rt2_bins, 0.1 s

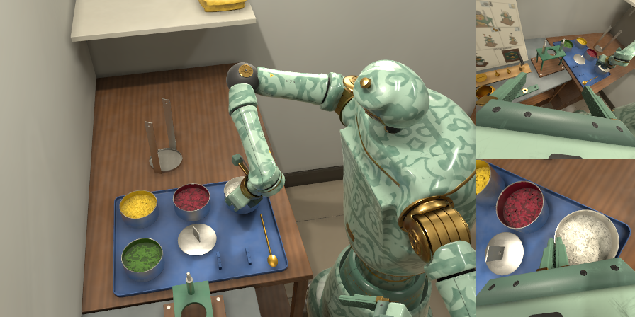R 476 -137 55, 37 -43 -82, -77 -64 -1, 3. L 390 404 305, 62 -56 -55, -62 -78 8, 110. Base. Camera 623 749 1112, -13 -70 -70, -98 20 -2

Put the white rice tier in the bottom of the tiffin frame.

0 128 128 132 128 128 128 255 128 128 128 128 128 128 0 128 128 128
